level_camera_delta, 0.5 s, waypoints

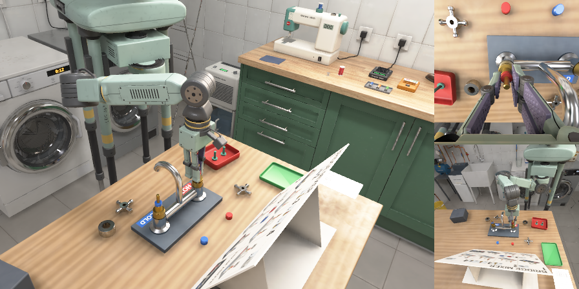R -25 577 712, 0 100 -1, -59 -1 -81, 17. Base. Camera 681, 3 56 83, 100 -6 0

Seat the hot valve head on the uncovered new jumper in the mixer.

R500503500500500500512 B500500500
